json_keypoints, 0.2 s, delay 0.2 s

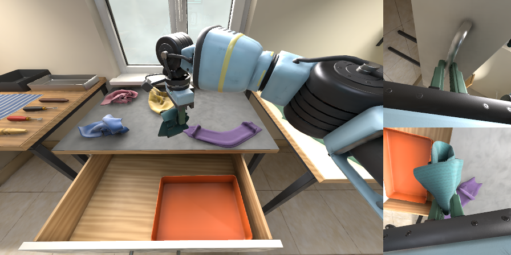R 588 37 327, 0 0 -100, 90 44 0, 11. L 228 114 79, 83 -47 -29, 34 1 94, 12. Base. Head 0 43. Camera 241 0 610, 73 0 -68, 0 -100 0
{"right": {"points": [588.1, 37.3, 446.8, 574.1, 30.7, 326.8, 602.1, 44.3, 326.8]}, "left": {"points": [128.0, 171.1, 114.3, 233.0, 114.3, 94.2, 222.3, 114.0, 64.4]}, "base": [0.0, 0.0, 0.000], "head": [-0.001, 0.750]}

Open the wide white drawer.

{"right": {"points": [588.0, 37.2, 446.6, 576.5, 31.7, 326.6, 599.4, 42.9, 326.6]}, "left": {"points": [119.2, 171.4, 112.9, 222.0, 114.3, 86.7, 215.1, 114.0, 68.0]}, "base": [0.1, 0.0, 0.000]}
